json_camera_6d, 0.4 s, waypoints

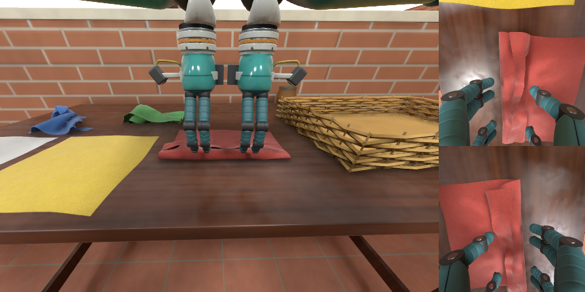R 59 -19 307, -1 88 47, -4 47 -88, 59, tips 0 -38 146, 12 37 147, -12 37 147. L -34 -20 308, 0 88 47, 4 -47 88, 59, tips 0 39 146, 12 -37 147, -12 -37 147. Base. Head 0 29. Camera 177, 0 -88 -48
{"right": {"position": [0.059, -0.019, 0.307], "rotation": [0.999, 0.028, -0.036, -0.045, 0.469, -0.882], "gripper": 0.059, "thumb": [0.000, -0.038, 0.146], "index": [0.012, 0.037, 0.147], "middle": [-0.012, 0.037, 0.147]}, "left": {"position": [-0.034, -0.020, 0.308], "rotation": [-0.999, -0.015, 0.032, 0.036, -0.467, 0.883], "gripper": 0.059, "thumb": [0.000, 0.039, 0.146], "index": [0.012, -0.037, 0.147], "middle": [-0.012, -0.037, 0.147]}, "base": [0.000, 0.000, 0.000], "head": [0.001, 0.500]}

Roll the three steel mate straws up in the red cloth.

{"right": {"position": [0.059, -0.015, 0.310], "rotation": [0.999, 0.023, -0.037, -0.044, 0.471, -0.881], "gripper": 0.060, "thumb": [0.000, -0.039, 0.146], "index": [0.012, 0.038, 0.147], "middle": [-0.012, 0.038, 0.147]}, "left": {"position": [-0.034, -0.016, 0.310], "rotation": [-0.999, -0.016, 0.033, 0.036, -0.465, 0.885], "gripper": 0.059, "thumb": [0.000, 0.039, 0.146], "index": [0.012, -0.038, 0.147], "middle": [-0.012, -0.038, 0.147]}, "base": [0.000, 0.000, 0.000], "head": [0.001, 0.500]}
